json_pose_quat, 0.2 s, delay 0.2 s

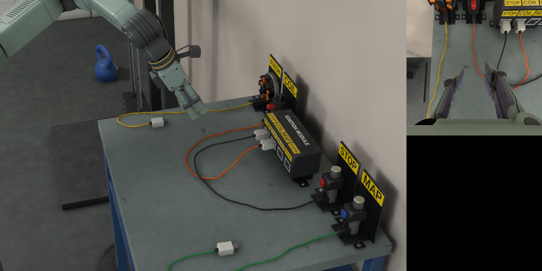R 771 -3 105, 47 10 -88, 21 -98 0, 44. Camera 730 -1192 883, 4 80 -59, 100 -5 0
{"arm": {"position": [0.771, -0.003, 0.105], "rotation": [0.026, -0.963, -0.104, -0.247], "gripper": 0.044}}

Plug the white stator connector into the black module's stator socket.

{"arm": {"position": [0.688, 0.042, 0.080], "rotation": [0.025, -0.966, -0.098, -0.239]}}
